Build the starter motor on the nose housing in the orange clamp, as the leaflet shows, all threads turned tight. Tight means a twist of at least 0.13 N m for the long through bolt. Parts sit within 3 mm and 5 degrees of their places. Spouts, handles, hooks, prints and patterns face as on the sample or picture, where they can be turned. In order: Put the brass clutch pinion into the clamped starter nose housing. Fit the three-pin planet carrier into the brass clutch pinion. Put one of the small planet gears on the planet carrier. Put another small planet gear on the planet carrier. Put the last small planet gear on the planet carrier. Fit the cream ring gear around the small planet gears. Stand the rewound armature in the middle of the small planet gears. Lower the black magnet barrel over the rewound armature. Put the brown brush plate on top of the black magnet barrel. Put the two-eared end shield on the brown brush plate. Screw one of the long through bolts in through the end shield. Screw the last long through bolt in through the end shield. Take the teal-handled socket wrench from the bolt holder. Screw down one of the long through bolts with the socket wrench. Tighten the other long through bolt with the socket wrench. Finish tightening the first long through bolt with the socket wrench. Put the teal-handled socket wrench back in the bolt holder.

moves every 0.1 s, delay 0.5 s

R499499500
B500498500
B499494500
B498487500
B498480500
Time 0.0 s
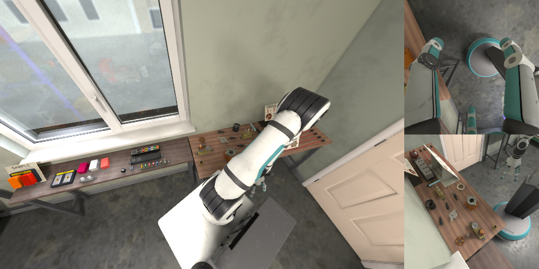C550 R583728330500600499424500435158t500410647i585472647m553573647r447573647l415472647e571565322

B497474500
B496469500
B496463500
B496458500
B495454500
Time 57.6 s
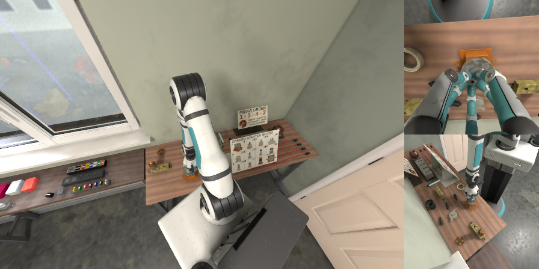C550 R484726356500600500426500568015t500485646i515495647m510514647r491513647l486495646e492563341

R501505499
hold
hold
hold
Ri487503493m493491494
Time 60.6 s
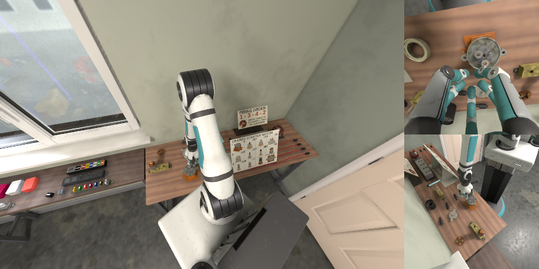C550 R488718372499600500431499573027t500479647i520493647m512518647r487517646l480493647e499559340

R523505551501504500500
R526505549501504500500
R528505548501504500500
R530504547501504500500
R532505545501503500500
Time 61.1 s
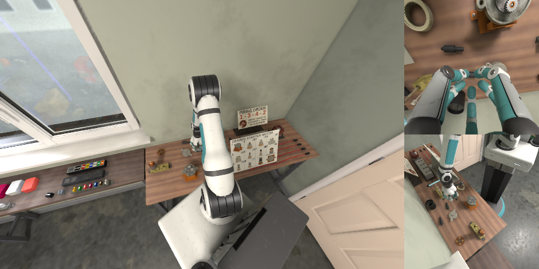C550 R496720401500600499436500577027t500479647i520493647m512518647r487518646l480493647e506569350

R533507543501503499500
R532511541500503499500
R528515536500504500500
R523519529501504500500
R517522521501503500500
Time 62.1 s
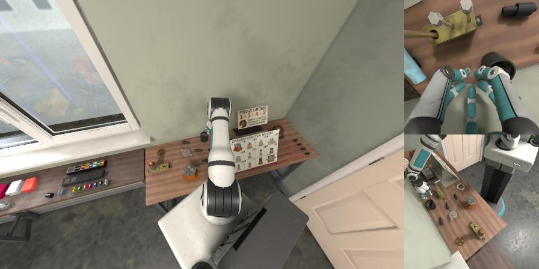C550 R525733445499600499447500585027t500479647i520493647m512518647r487518646l480493647e522605366

hold
hold
R500499499
hold
hold
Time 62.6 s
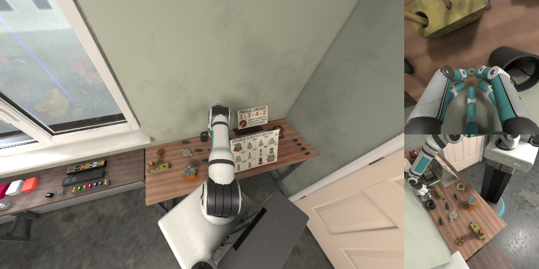C550 R527741447500600500450500586027t500479647i520493647m512518647r487518646l480493647e523614368

hold
hold
hold
hold
R499498498
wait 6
R500510498
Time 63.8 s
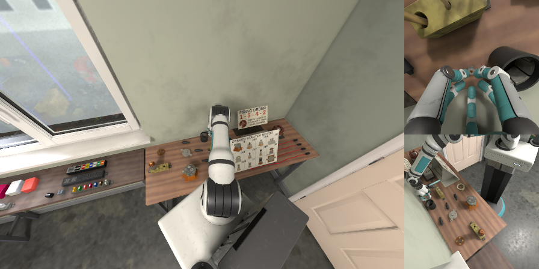C550 R527741447500600500450500586027t500479647i520493647m512518647r487518646l480493647e523614368

R500521497
R500525497
R500519499
R500511499
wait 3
Rt500502500i499501500m499498500r501499500l502501500
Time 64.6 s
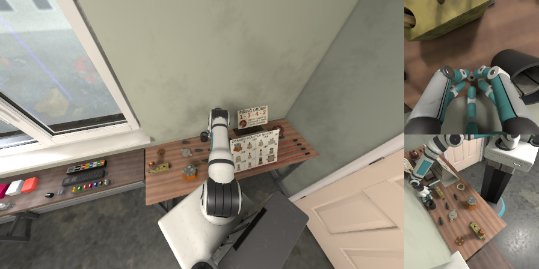C550 R527749447500600500450500586027t500479647i520493647m512518647r487518646l480493647e523623368

Rt500505500i495502500m497495500r503496500l505502500
Ri492503500r505493500l506502500
Rt500505500i495501500m497495500r503496500
Rt500505500i495502500m496495500r503496500l505502500
Rt500501500i497501499m498498499r501498499l503501499
Rt500504497i491503495m495493495r505493495l508503495
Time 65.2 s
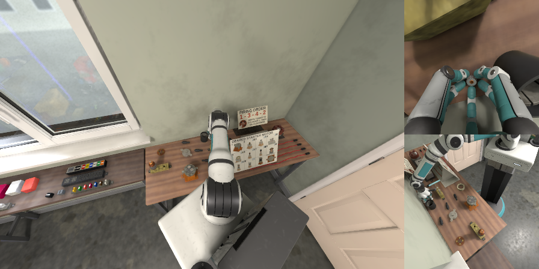C550 R527751447500600500450500586025t500481647i519494647m512516647r488517647l481494647e523624368

Rt500508494i486505491m491488490r509488491l514504491
Rt500511493i484505489m490486489r510486490l516505489
Ri485506491m491488491l516505491
hold
Rt500509495l515505491
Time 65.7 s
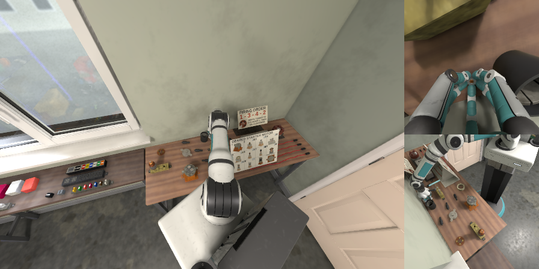C550 R527751447500600500450500586017t500484647i515495647m510513648r490513647l484495648e523624368

hold
R500497499
R500488498500499500500
R500477498500497500500
R499465498500496500500
R498458496500496500500
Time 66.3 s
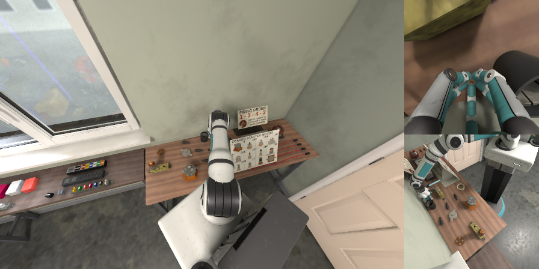C550 R527751447500600500450500586015t500485646i514495646m509512646r491513646l485495646e523624368

R495453493500495500500
R493454490500495500500
R491458488500495500500
R489464486500494500500
R486470483499494500500
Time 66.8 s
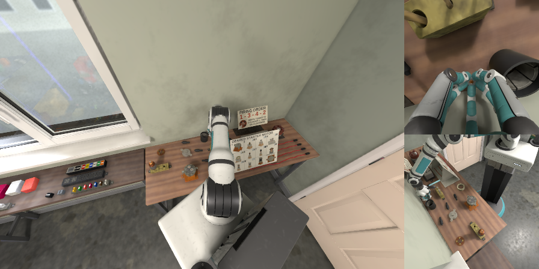C550 R526738447500600500446500584015t500485646i514495646m509512646r491513646l485495646e523611367

R484475480499495500500
R481482477500495500500
R479487474500494500500
R477493471499494500500
R475497469499494500500
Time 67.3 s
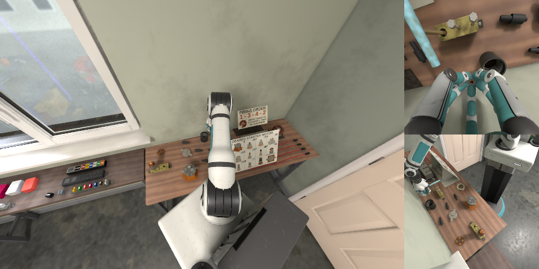C550 R521718440500600500437500578015t500485646i514495646m509512646r491512646l485495646e520589362

R472502464500494500500i485506491l515506491
R470504459500494500500
R469505455500494500500
R470505453500494500500
R473505452500494500500
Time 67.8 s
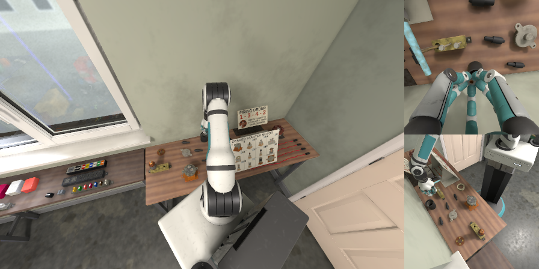C550 R510712427500600500429500571015t500485646i514495646m509512646r491512646l485495646e514576355

R475505451499494501500
R477506449499494501500
R480506449500494500500
R482506448500494500500
R483505447499494500500
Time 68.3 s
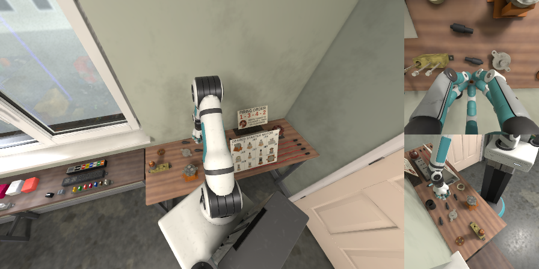C550 R494715403501600501422500562015t500485646i514495646m509512646r491513646l485495646e505567348

R485506447499495501500
R486507449500495501500
R488508456500495500500
R490509464500495500500
R493510474499495500500
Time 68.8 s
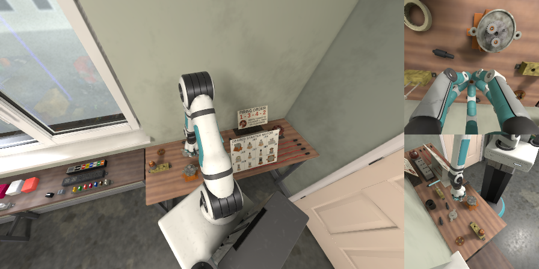C550 R483719376500600500415500553015t500485646i514495646m509512646r491513646l485495646e496561340

R496509483499496500500
R499506492
R501502497500499501500
hold
hold
